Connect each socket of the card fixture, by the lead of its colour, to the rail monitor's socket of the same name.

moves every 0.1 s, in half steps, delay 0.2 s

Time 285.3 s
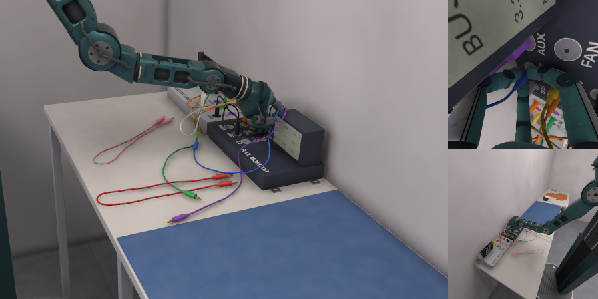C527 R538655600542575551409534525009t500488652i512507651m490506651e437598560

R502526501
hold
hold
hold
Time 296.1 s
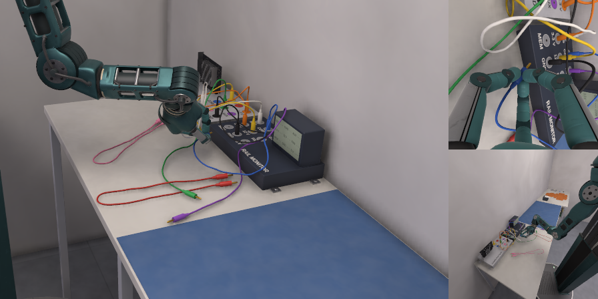C527 R496655578549567556587463468006t500487653i507504651m488507653e419606547

R535492508501536498500
R539500518501528498500
R531510518500520500500
R523516512500512500500
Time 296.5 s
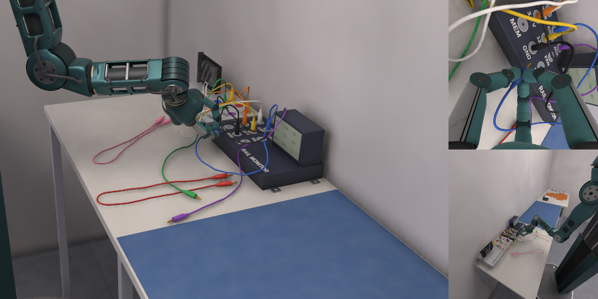C527 R502652578564567539573463443006t500487653i507504651m488507653e413607549

R513516506
R505516503500502500500
R502512501501502498500
R500508500502500497500
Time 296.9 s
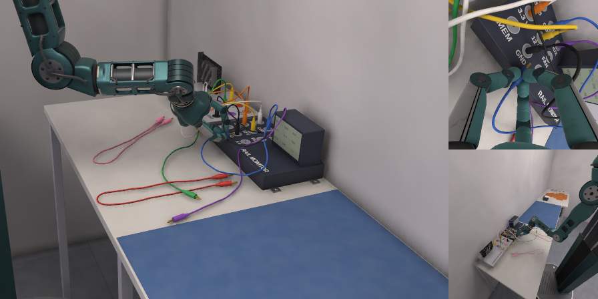C527 R507655581567567533569463438006t500487653i507504651m488507653e415607550

R498506499503500495500t500502498i502501500m503498498
R497508501502500494500t500499499i505503501m500500499
R497508501502500494500t500496500i507504502m497502500
R498508499502500497500i507504502
